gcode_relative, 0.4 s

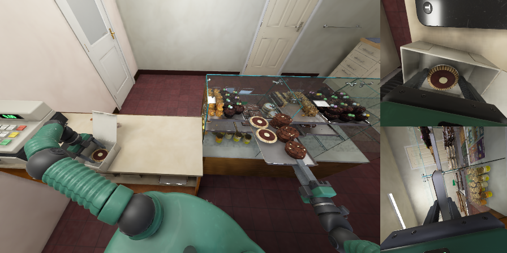R 505 -319 1155, 92 37 -12, -11 -5 -99, 25. L 184 701 986, 5 -27 -96, 98 20 0, 89. Base. Head 25 52. Camera 103 32 1711, 56 26 -79, 42 -91 0

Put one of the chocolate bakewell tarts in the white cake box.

T1 G91 G1 X0.0 Y0.0 Z0.0 A0.0 B0.0 C0.0 S0.0
T2 G91 G1 X0.6 Y1.3 Z-3.6 A-0.9 B-0.3 C0.0 S89.0
